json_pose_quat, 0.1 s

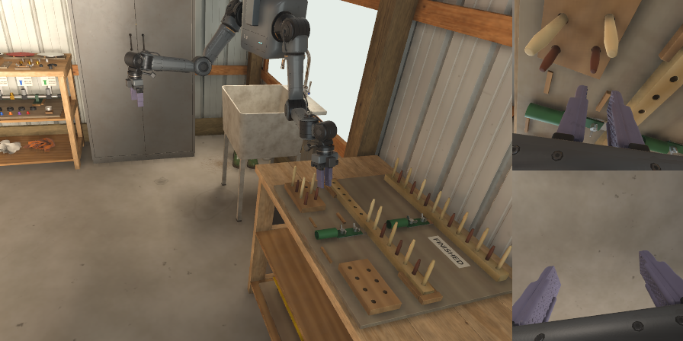R 595 -266 170, 0 0 -100, 0 100 0, 94. L 176 715 124, 2 26 -97, -100 6 0, 26. Base. Camera 1108 1557 870, -50 -70 -50, -84 54 9
{"right": {"position": [0.595, -0.266, 0.170], "rotation": [0.000, 0.000, -1.000, 0.000], "gripper": 0.094}, "left": {"position": [0.176, 0.715, 0.124], "rotation": [0.096, -0.681, 0.721, 0.089], "gripper": 0.026}, "base": [0.000, 0.000, 0.000]}

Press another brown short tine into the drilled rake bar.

{"left": {"position": [0.185, 0.694, 0.119], "rotation": [0.094, -0.681, 0.721, 0.088]}}
